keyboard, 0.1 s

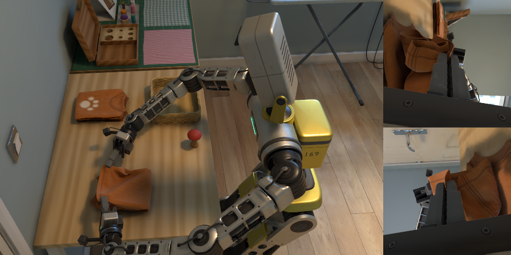R -302 1189 957, -37 13 -92, -15 97 20, 3. L -292 1167 784, -30 6 95, 21 -97 13, 3. Base. Camera 1271, 0 72 69, 100 0 0

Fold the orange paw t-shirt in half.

R> a2 f1 w5 i1 l1 z2 L> a1 f1 w5 z2
